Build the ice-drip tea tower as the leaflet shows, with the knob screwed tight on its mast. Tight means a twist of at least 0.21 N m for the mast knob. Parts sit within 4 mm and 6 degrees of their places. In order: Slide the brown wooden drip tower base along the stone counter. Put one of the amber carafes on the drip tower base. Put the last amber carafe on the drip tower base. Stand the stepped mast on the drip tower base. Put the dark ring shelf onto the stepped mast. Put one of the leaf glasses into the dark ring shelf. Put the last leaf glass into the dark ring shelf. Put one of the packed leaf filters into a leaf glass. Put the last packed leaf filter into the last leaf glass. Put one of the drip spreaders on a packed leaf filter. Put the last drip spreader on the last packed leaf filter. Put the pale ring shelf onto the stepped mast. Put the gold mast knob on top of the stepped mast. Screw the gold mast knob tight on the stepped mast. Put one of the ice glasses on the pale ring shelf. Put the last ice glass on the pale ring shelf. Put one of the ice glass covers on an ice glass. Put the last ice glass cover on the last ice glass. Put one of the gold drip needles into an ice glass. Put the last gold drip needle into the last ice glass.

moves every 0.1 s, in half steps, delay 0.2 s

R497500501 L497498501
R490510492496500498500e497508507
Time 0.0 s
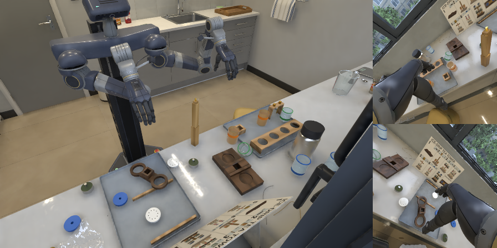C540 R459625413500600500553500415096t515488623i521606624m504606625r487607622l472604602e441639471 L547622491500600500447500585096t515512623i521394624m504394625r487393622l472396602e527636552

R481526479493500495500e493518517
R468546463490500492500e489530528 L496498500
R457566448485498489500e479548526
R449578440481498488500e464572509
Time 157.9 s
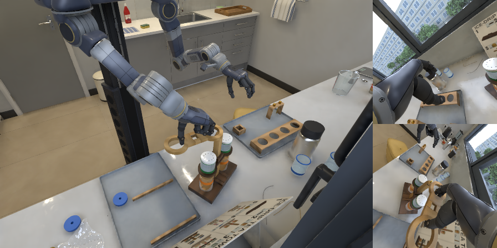C540 R511617374504600495584499554076t515502625i524593626m506593625r490542556l478542551e460599420 L560625443531591471433542561072t515497625i524410625m506410625r490460566l478461559e494624536

R561512558501464498500
R541508541501476498500
R520504519501488498500
R504500506
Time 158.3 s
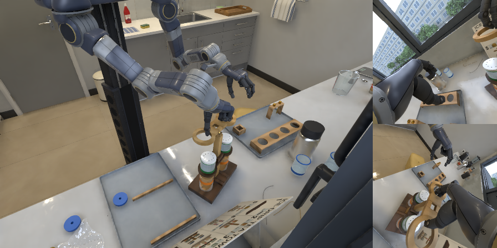C540 R527620388505600496564499577076t515502625i524593626m506593625r490542556l478542551e465594420 L560624443531591471433542561072t515497625i524410625m506410625r490460566l478461559e494624536

hold
hold
hold
Rt500524499i500487500m500489499
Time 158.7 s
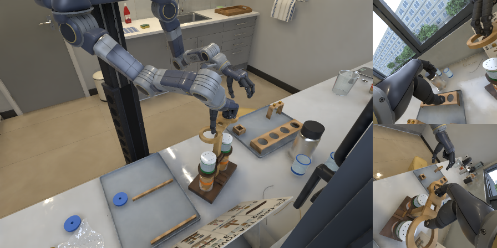C540 R529620389506600497561499579076t515502625i524593626m506593625r490542556l478542551e465594420 L560624443531591471433542561072t515497625i524410625m506410625r490460566l478461559e493624536

R496498498
hold
hold
R496498500
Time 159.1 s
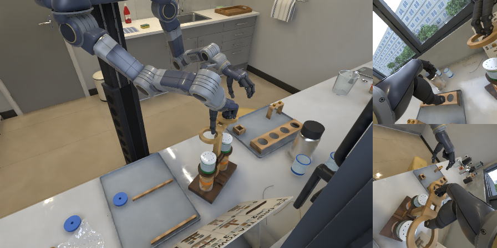C540 R529620389506600497561499579076t515502625i524592625m507593625r490542556l478542551e465594420 L560624443531591471433542561072t515497625i524410625m506410625r490460566l478461559e494624536

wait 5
R497510501498502499500
R497522501
R497526501
R497524501
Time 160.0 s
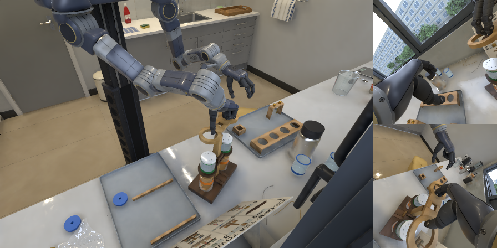C540 R529622389506600496562499578076t515502625i524592625m507593625r490542556l478542551e464595421 L560624443531591471433542561072t515497625i524410625m506410625r490460566l478461559e494624536

R497522501
R497520501
R497512501
hold
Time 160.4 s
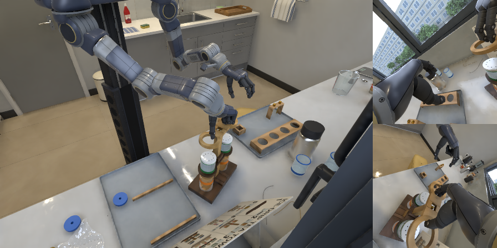C540 R529628389506600496562499578076t515502625i524592625m507593625r490542556l478542551e463597421 L560624443531591471433542561072t515497625i524410625m506410625r490460566l478461559e494624536

Rt502524499
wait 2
R496500500499496497500
R496504500501492498500
R497508501500492500500
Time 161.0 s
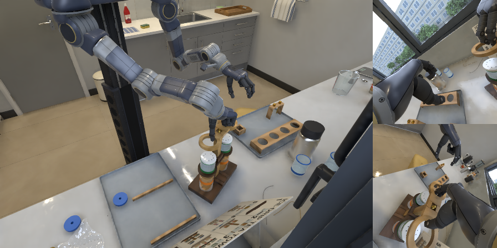C540 R529629389506600496562499579076t515502625i524592625m507593625r490542556l478542551e463597421 L560624443531591471433542561072t515497625i524410625m506410625r490460566l478461559e494624536

R497508501500494500500
hold
R497500501
hold
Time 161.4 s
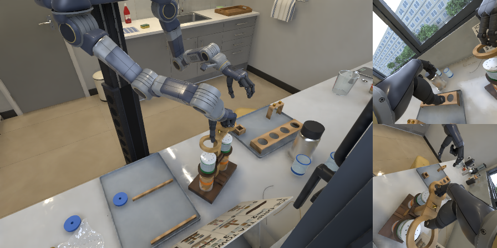C540 R529631389507600496558499582076t515502625i524592625m507593625r490542556l478542551e462597420 L560624443531591471433542561072t515497625i524410625m506410625r490460566l478461559e494623536

hold
Rt502518500i499491501m499492500
Rt500506500i500497500m500497500
R497500501500498500500t500499500i500501500m500501500
Rt500498500i500502500m500502500
Rt500497500i500503500m500503500
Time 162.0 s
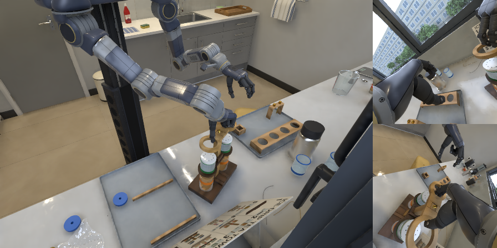C540 R529631389507600496558499582078t515501624i524593625m507593625r490542556l478542551e463596420 L560624443531591471433542561072t515497625i524410625m506410625r490460566l478461559e494624536

R496494500t500497500i500504500m500504500
R496478500t500492500i500507500m500508500r500500503l500500503
R497460501r500499504l500499503e513482501
R497452501i500504500r500498507l501498506
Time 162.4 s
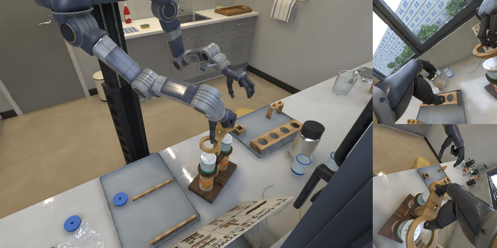C540 R529630389507600497557499582086t515496624i524598625m507598625r490542556l478542551e463596420 L560624443531591471433542561072t515497625i524410625m506410625r490460566l478461559e494624536

R492452499501504498500
R457466478507518494500r500499505l500500503
R416478457512532486500r500500502l500500502
R386484442518544482500r500500502
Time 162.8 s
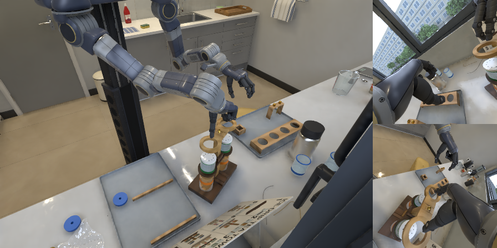C540 R528620389508600497559497581096t515491624i524603625m507603625r490540564l479539557e464595420 L560624443531591471433542561072t515497625i524410625m506410625r490460566l478461559e493623536

R374486437519550480500t500506501i500498500m500496500l501499501e462544504
R373496435518552482500t500514501i500490500m500488500e464536503
R374508437516554487500m500488500e464532498
R378524439514554493500t500509499i500494498m500488500e462532497
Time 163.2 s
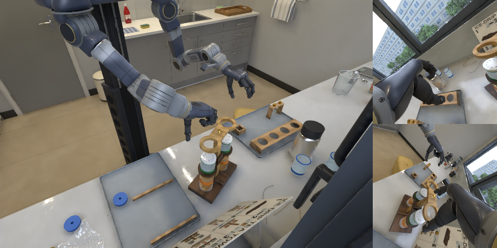C540 R504617376523597504581478555090t515494625i524599626m507600625r490540566l479539559e455606422 L560624443531591471433542561072t515497625i524410625m506410625r490460566l478461559e493623536

R382540440512554498500t500509499i500493499m500488500e460530498
R387554443509554504500t500510500i500489500m500490500e460530503
R391562444508554506500t500505500i500494500m500495500e461528505
R393566445508552508500t500503500i500495500m500497500e465524505
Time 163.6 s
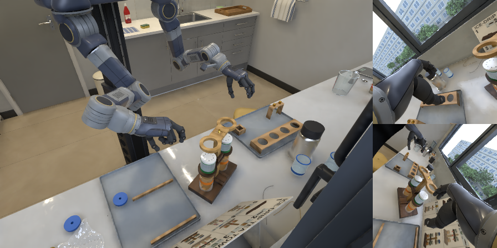C540 R478623363529596502594471515061t515509624i524587625m507583625r490540566l479539559e446613422 L560624443531591471433542561072t515497625i524410625m506410625r490460566l478461559e494623536

R394566448507552509500i500499500e469518502
R396566448507552509500t500509499i500495500m500494499r500500498l500501499e473516502
R397566446507552509500t500502500i500498500m500498500r500500499l500501500e477512497
R397566446505552509500t500499500m500502500r500500501l500500501e482508492
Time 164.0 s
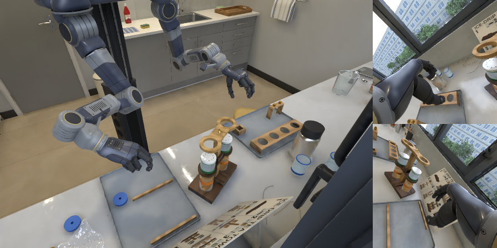C540 R455638351524597498594476475051t515514624i524581625m507579625r490540566l479539559e439617423 L560624443531591471433542561072t515497625i524410625m506410625r490460566l478461559e494623536

R397566446505552509500r500500501e484504487
R397566446507552509500m500502500e487500479
R395566446507552509500e489494474
R396566444504554510500e490492468
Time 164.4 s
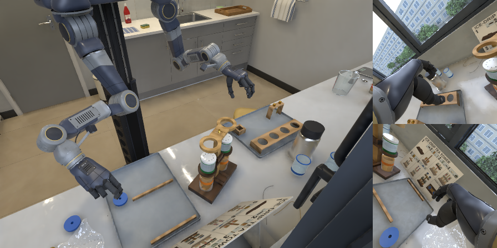C540 R431653339517598495578484439049t515515624i524579625m507579625r490540566l479539560e435618420 L560624443531591471433542561072t515497625i524410625m506410625r490460566l478461559e494623536

R397566445504554510500e488490460
R397566445507552509500e485486453
R397564445507552509500e479480446
R402562444505550509500e474478444
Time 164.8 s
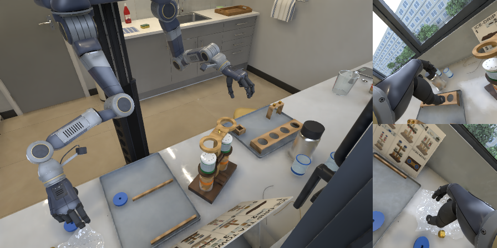C540 R408668327509600496548492413050t515515624i524579625m507580625r490540566l479539560e432615410 L560624443531591471433542561072t515497625i524410625m506410625r490460566l478461559e494623536

R407558448504548510500e467476443
R426544459503538508500e470480453
R449528470501526507500e475484466
R475512483500514504500
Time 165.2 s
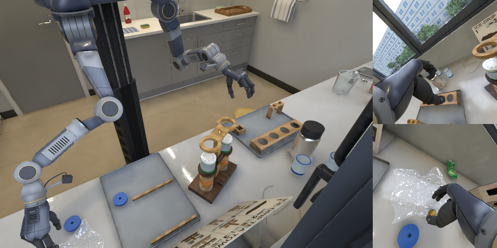C540 R386682316502600500513500401050t515515624i524579625m507580625r490540566l479539560e424611398 L560624443531591471433543561072t515497625i524410625m506410625r490460566l478461559e494623536

R494500493
hold
hold
hold
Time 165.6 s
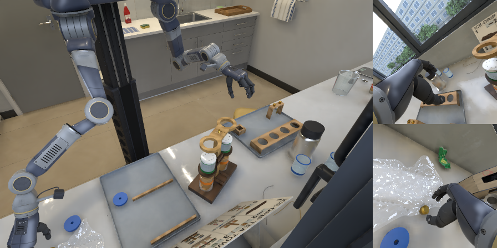C540 R381685313500600500504500400050t515515624i524579625m507580625r490540566l479539560e422609396 L560624443531591471433542561072t515497625i524410625m506410625r490460566l478461559e494623536

hold
R501498503
R502498505
hold
hold
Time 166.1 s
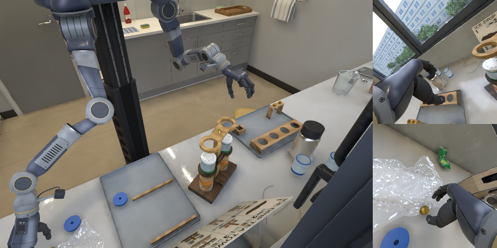C540 R381685313500600500505500400050t515515624i524579625m507580625r490540566l479539560e423610396 L560624443531591471433542561072t515497625i524410625m506410625r490460566l478461559e494623536

hold
R500516504t500501500
R501534507t500503500i500498500m500499500r500500499l500500499
R500538506i500497500m500497500r499500500l500500499
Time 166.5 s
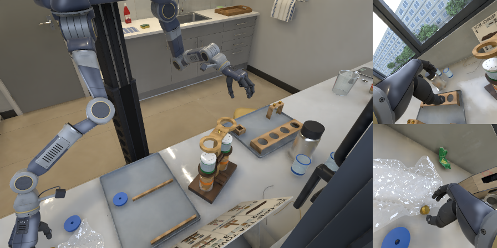C540 R382685313500600500505500400050t515515624i524579625m507580625r490540566l479539560e422610396 L560624443531591471433542561072t515497625i524410625m506410625r490460566l478461559e494623536

R499536502t500511500i500489500m500488500r499500500l501500500
R499536502t500511500i500488500m500488500r500500501l500500501
R499532502t500510500i500487500m500488500r501500500
R499518502t500508500i500494500m500495500
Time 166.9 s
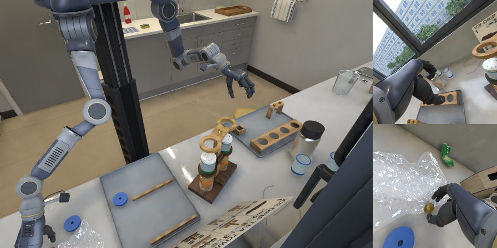C540 R382694314500600500505500400034t515522624i524571626m507572625r489540566l479539559e418611396 L560624443531591471433542561072t515497625i524410625m506410625r490460566l478461559e494623536

Rt500500499i500499500m500500499
Rt500504499i499497499m500497499r500500498l501500498
Ri499496499
Rr500501498l500500498
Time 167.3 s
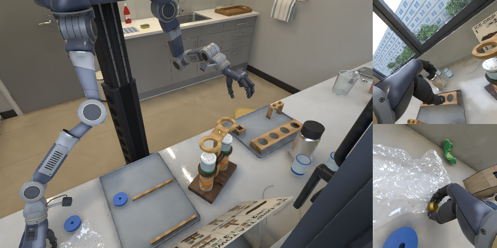C540 R382698314500600500505500400025t515526624i524566626m507567625r490540566l478539560e416611395 L560624443531591471433542561072t515497625i524410625m506410625r490460566l478461559e494623536

Rr500501498l500500498
R499494502
R501476503
R501454503
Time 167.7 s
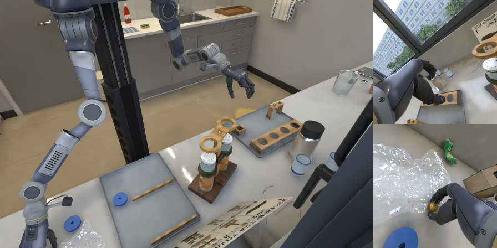C540 R382698314500600500505500400024t515526625i524564626m507565626r490541563l479539557e416611396 L560624443531591471433542561072t515497625i524410625m506410625r490460566l478461559e494623536

R498442504e531496504
R498440504e529494503
R501444503e523494503
R499450502e519494501
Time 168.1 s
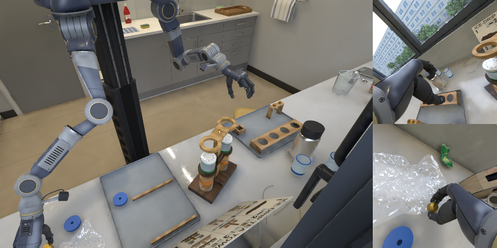C540 R382687314500600500504500400024t515526625i524564626m507565626r491541563l479539557e423610397 L560624443531591471433542561072t515497625i524410625m506410625r490460566l478461559e494623536

R499470502
R499490502
hold
hold
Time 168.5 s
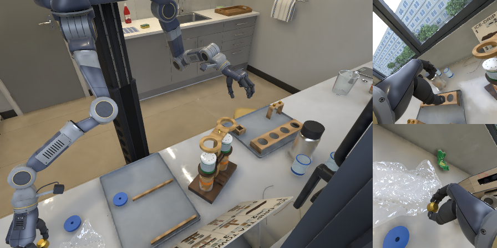C540 R382680314500600500505500400024t515526625i524564626m507565626r491541563l479539557e425610397 L560624443531591471433542561072t515497625i524410625m506410625r490460566l478461559e494623536

R522484514500492500500t501511497i499494498m500494498
R549470529500484500500t502521494i499489497m499489496r499500498l500501499
R577456545500474500500t503531489i498484495m499485494r499500497l500501498
R596446555500468500500t503531488i498484494m499485493l501501498e546520567
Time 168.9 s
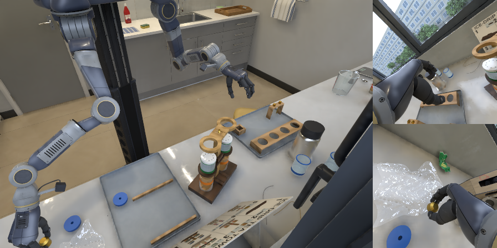C540 R387677316500600500510500401022t515527624i524564625m506564625r490541562l479539556e428611401 L560624443532591472433542561072t515497625i524410625m506410625r490460566l478461559e494623536

R606440559500464500500t503530489r500501497l501501498e542516571
R607438560500464500500t503528490i497485495m500486494l500501498e534516570
R607438560501464498500t503527491i497486496m500487495r500501497l500500498e524514566
R608440558501462498500t502525491i497488496m499488495l500500498e519510560
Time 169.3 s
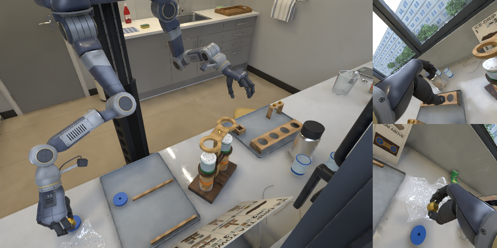C540 R410665328499600499535500406021t515528624i525563625m506564625r490542559l479541553e438616417 L560624443531591471433542561072t515497625i524410625m506410625r490460566l478461559e494623536

R607440560503462499500t502523492m499488495r500501498l500501498e515506552
R607440560503464499500t502521493i498489496m500489495e514502545
R607440560503464499500t502520494m500490496r500501499e514498538
R610438558501462498500e517494531
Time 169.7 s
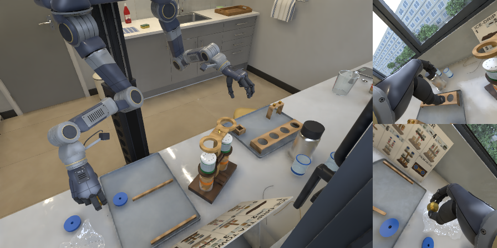C540 R434652340499600499560500420021t515527624i524563626m506564625r490542556l478542551e441618430 L560624443531591471433542561072t515497625i524410625m506410625r490460566l478461559e494623536

R608438558501464498500t502520494i498490497e522490524
R607438560503464499500e527486518
R608438558503462499500e531482513
R608440558501462498500e535478510
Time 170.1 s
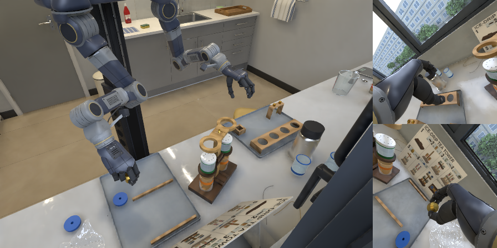C540 R458638353500600499580500439021t515527624i524563626m506564625r490543556l478542551e445616436 L560624443531591471433542561072t515497625i524410625m506410625r490460566l478461559e494623536

R607442560500464500500t502521494i498489496e537476509
R609444560500464500500e538472507
R611452561501464498500e538470507
R613462562503462499500e536470508
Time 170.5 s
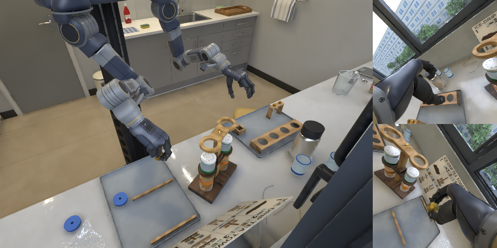C540 R482626365500600499593500464021t515527624i524563625m506564625r490543556l478542551e453611438 L560624443531591471433542561072t515497625i524410625m506410625r490460566l478461559e494623536

R617474563500462500500t502522493m500489496e533470509
R617482563500464500500e530468510
R615490563501464498500e529468508
R608496558501466498500e529468503
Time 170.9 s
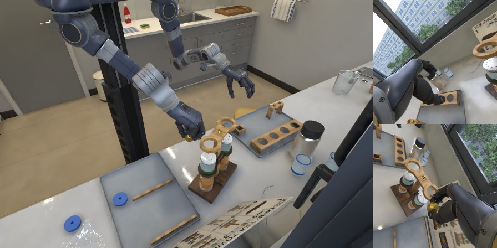C540 R509620379499600500600501492021t515527624i524563625m506564626r490543556l478542551e460604441 L560624443531591471433542561072t515497625i524410625m506410625r490460566l478461559e494623536

R585498546501474498500
R556498532499484497500
R526498515499492497500
R505498504
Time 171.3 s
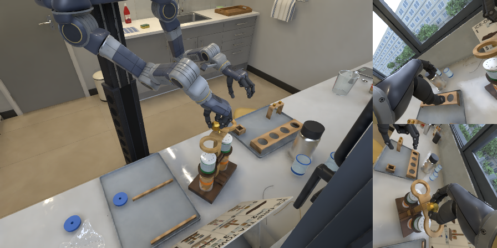C540 R528620389499600500599501512021t515527624i524563625m506564626r490543556l478542551e465599441 L560625443531591471433542561072t515497625i524410625m506410625r490460566l478461559e494623536

hold
hold
R496498498501500498500
hold
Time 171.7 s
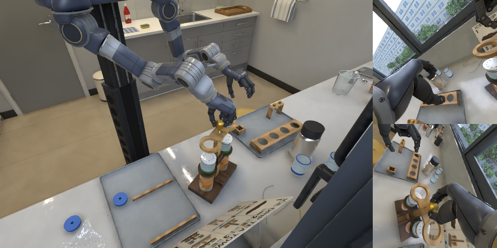C540 R529620389499600500599501513021t515527624i524563625m506564626r490543556l478542551e465598441 L560624443531591471433543561072t515497625i524410625m506410625r490460566l478461559e493623536

hold
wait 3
R497500501
hold
R497510501497500501500
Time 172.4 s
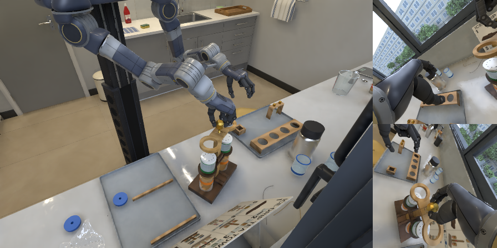C540 R529620389500600500599500513021t515527624i524563625m506564626r490543556l478542551e465598441 L560624443531591471433542561072t515497625i524410625m506410625r490460566l478461559e494623536

R496522498495500502500
R496526498496500500500
R496520500
R496510500
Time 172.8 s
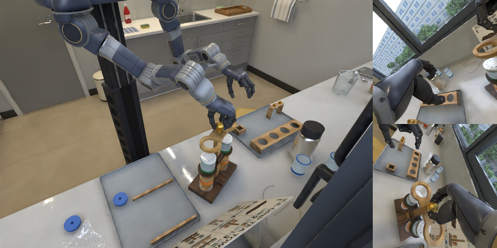C540 R529624389499600497599501513021t515527624i524563625m506564626r490543556l478542551e463601441 L560624443531591471433542561072t515497625i524410625m506410625r490460566l478461559e494623536

hold
R497502501
hold
R497502501500506500500
R498502499500534500500t503522493i498488496m499489495
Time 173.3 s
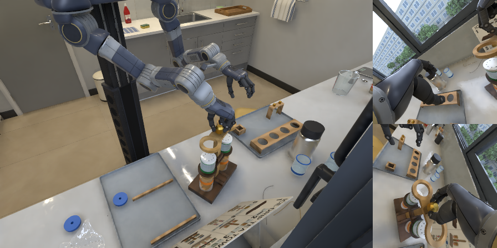C540 R529625389500600497599501513021t515527624i524563625m506564626r490543556l478542551e463601441 L560624443531591471433542561072t515497625i524410625m506410625r490460566l478461559e494623536

R496502498500568500500e485512548
R496502500500592500500
R497502501500604500500t504523493m500489495
R498502499500608500500
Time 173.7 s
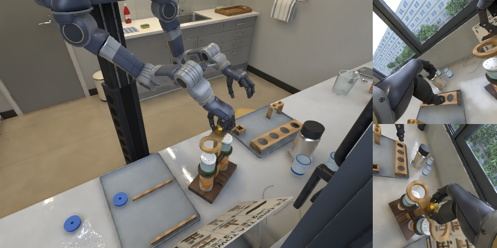C540 R529625389498600498595501469021t515527624i524563625m506564625r490543556l478542551e460603450 L560624443531591471433542561072t515497625i524410625m506410625r490460566l478461559e493623536

R498502499500608500500
R498502499500608500500
R498502499497608501500t503524492
R496502498497612501500
